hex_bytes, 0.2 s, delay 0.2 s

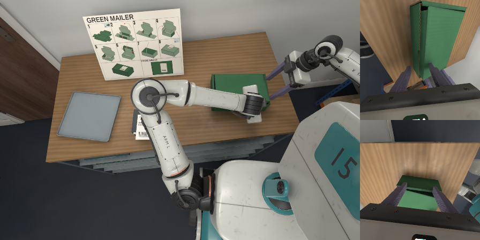R 368 734 433, -32 95 1, -3 0 -100, 89. L 275 719 345, 35 84 41, -13 -39 91, 61. Base. Camera 819, -5 93 36, 100 5 0

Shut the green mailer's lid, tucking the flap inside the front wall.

8008008008008008004DE82D7E483F8FF7FF81086C800800800
